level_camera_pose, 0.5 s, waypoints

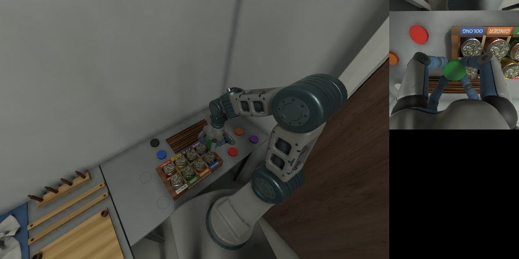R 91 637 437, -3 100 5, -99 -4 15, 47, tips 0 -32 156, 33 0 157, 0 34 157, -33 0 157. Base. Camera 756, 0 77 64, 100 0 0
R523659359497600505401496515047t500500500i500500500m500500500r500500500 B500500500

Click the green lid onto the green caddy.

R493655328492599511401490514033t500524489i465500481m500464481r536500481
